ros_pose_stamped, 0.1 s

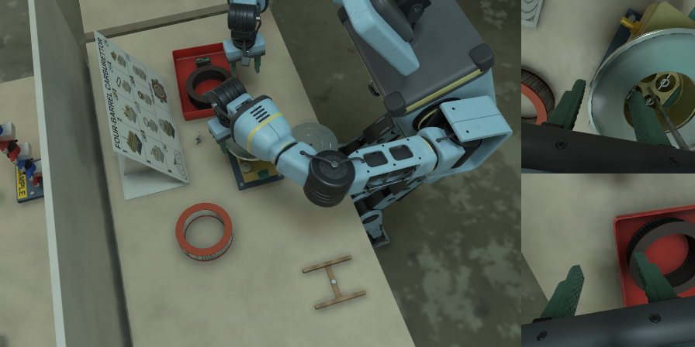R 448 -226 152, 0 1 -100, 100 1 0, 60. L 549 12 151, 0 0 -100, -97 -25 0, 52. Base. Camera 664 686 1236, -13 -46 -88, -96 28 -1
right_pose: {position: {x: 0.4483, y: -0.2257, z: 0.1523}, orientation: {x: -0.703, y: -0.712, z: -0.002, w: 0.003}}
right_gripper: {position: 0.0601}
left_pose: {position: {x: 0.5488, y: 0.0117, z: 0.1514}, orientation: {x: 0.791, y: -0.611, z: 0.000, w: 0.000}}
left_gripper: {position: 0.0519}
base: {forward: 0.0000, left: 0.0000, turn_left: 0.000}

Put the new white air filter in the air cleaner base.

right_pose: {position: {x: 0.4482, y: -0.2258, z: 0.1525}, orientation: {x: -0.702, y: -0.712, z: -0.001, w: 0.003}}
left_pose: {position: {x: 0.5489, y: 0.0117, z: 0.1604}, orientation: {x: 0.791, y: -0.611, z: -0.001, w: 0.001}}
base: {forward: 0.0000, left: 0.0002, turn_left: 0.000}
